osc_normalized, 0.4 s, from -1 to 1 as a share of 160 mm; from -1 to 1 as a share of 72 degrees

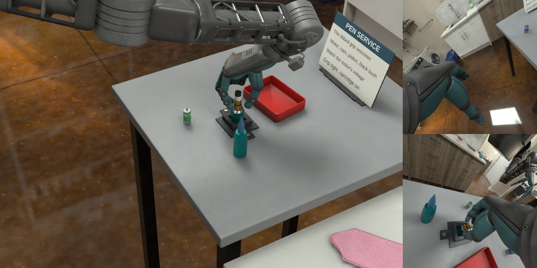R 442 -591 62, -3 4 -100, -61 79 5, 22, tips 15 28 124, 24 65 126, 7 65 125, -10 41 66. L 381 -77 137, 0 0 -100, -100 0 0, 96, tips 15 12 123, 21 -106 124, 4 -106 125, -13 -107 122. Camera -370 -1308 916, 53 54 -66, 71 -70 -1

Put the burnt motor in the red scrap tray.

[0.000, 0.000, 0.000, 0.000, 0.000, 0.000, 0.83, 0.001, 0.024, 0.000, 0.001, -0.024, 0.001, 0.000, -0.033, 0.000, 0.000, 0.000, 0.000, 0.000, 0.000, 0.000, 0.000, 0.000, 0.000, -1.00, 0.000, 0.000, 0.000, 0.000, 0.000, 0.000, 0.000, 0.000, 0.000, 0.000, 0.000, 0.000]
